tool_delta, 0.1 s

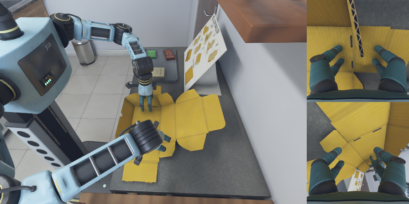R -23 551 347, 4 85 53, -88 -22 41, 72, tips 19 -44 131, 19 44 131, -19 44 131, -19 -44 131. L -54 617 589, 0 100 0, 5 0 100, 72, tips 19 45 131, 19 -43 131, -19 -44 131, -19 45 131. Base. Camera 1494, -3 72 69, 100 4 0

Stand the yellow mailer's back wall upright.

R508440475481467539501i500500500m500500500r500500500 L501500507500500500499t500499500i500499500m500499500r500498500 B500500500
